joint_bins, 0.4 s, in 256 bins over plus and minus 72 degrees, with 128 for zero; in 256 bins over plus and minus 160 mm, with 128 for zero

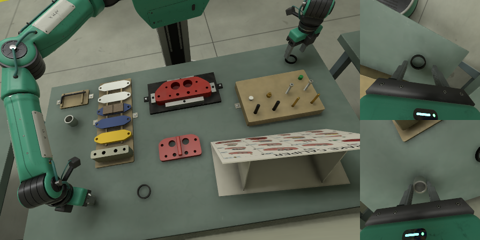R joints 96 42 -119 50 -70 74 -153, 740 -492 842, 0 1 -100, 38 92 1, 37. L joints 90 90 -103 128 -98 80 -133, 391 439 842, 0 1 -100, -15 99 1, 67. Torso joints 563. Base. Camera 918 -126 1541, -46 2 -89, 25 96 -11

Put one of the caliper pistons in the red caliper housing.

140 133 126 143 126 133 137 56 128 128 128 128 128 128 128 154 127 128 128 128
